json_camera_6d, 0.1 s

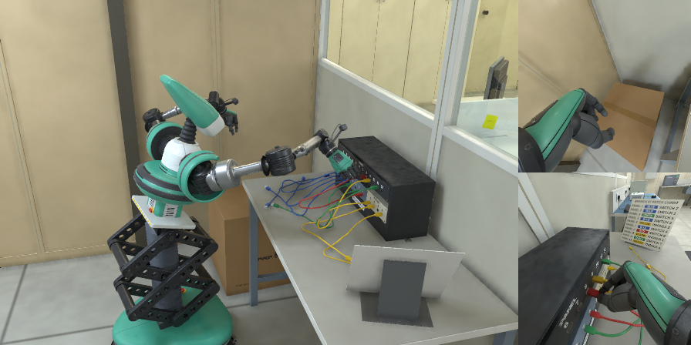R 403 15 1982, 62 65 45, 24 39 -89, 0, tips 15 40 125, 16 54 126, 7 44 70, -10 41 62, -21 40 56. L -125 -209 2450, 21 92 33, -36 38 -85, 14, tips 15 -27 124, 15 -68 126, 6 -43 74, -10 -40 66, -21 -39 59. Base. Camera 1776, 0 -91 -41
{"right": {"position": [0.403, 0.015, 1.982], "rotation": [0.750, -0.655, -0.088, 0.238, 0.392, -0.888], "gripper": 0.000, "thumb": [0.015, 0.040, 0.125], "index": [0.016, 0.054, 0.126], "middle": [0.007, 0.044, 0.070], "ring": [-0.010, 0.041, 0.062], "little": [-0.021, 0.040, 0.056]}, "left": {"position": [-0.125, -0.209, 2.450], "rotation": [0.911, -0.058, -0.409, -0.358, 0.381, -0.852], "gripper": 0.014, "thumb": [0.015, -0.027, 0.124], "index": [0.015, -0.068, 0.126], "middle": [0.006, -0.043, 0.074], "ring": [-0.010, -0.040, 0.066], "little": [-0.021, -0.039, 0.059]}, "base": [0.000, 0.000, 0.000]}

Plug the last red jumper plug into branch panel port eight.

{"right": {"position": [0.415, 0.015, 1.987], "rotation": [0.748, -0.658, -0.086, 0.243, 0.392, -0.887], "gripper": 0.000, "thumb": [0.017, 0.058, 0.118], "index": [0.020, 0.035, 0.118], "middle": [0.007, 0.044, 0.069], "ring": [-0.010, 0.042, 0.061], "little": [-0.021, 0.040, 0.056]}, "left": {"position": [-0.123, -0.209, 2.452], "rotation": [0.911, -0.057, -0.408, -0.358, 0.380, -0.853], "gripper": 0.014, "thumb": [0.015, -0.026, 0.124], "index": [0.015, -0.068, 0.126], "middle": [0.006, -0.043, 0.074], "ring": [-0.010, -0.040, 0.066], "little": [-0.021, -0.039, 0.059]}, "base": [0.000, 0.000, 0.000]}
